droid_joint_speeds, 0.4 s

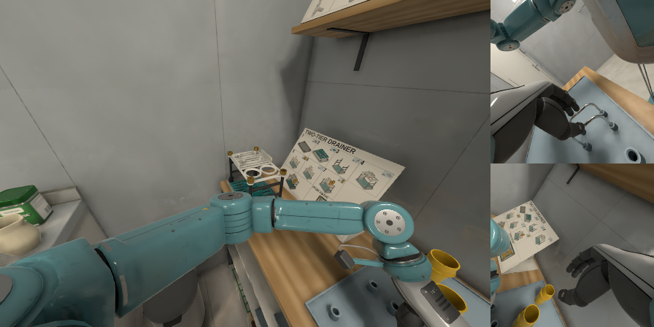R joints 126 58 -87 133 60 -82 77, 518 -198 303, 34 4 -94, 94 0 34, 36, tips 15 21 124, 24 72 125, 6 72 126. L joints 83 1 -73 79 105 -70 -54, 404 -148 107, -11 -17 -98, 53 82 -20, 23, tips 15 -28 124, 24 -66 125, 7 -66 125. Torso joints 208. Base. Head 34 29. Camera 187 50 507, 73 48 -49, 55 -83 0

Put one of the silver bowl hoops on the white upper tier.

[0.01, 0.00, 0.00, 0.00, 0.01, 0.00, 0.00, 0.63, 0.000, 0.000, 0.000, 0.000, 0.000, 0.000, 0.000, 0.000, 0.000, -0.06, 0.01, -0.08, -0.05, 0.00, 0.07, -0.11, 0.76, 0.000, 0.000, 0.000, 0.000, 0.000, 0.000, 0.000, 0.000, 0.000, -0.002, 0.000, 0.000, 0.000, 0.00, 0.00]
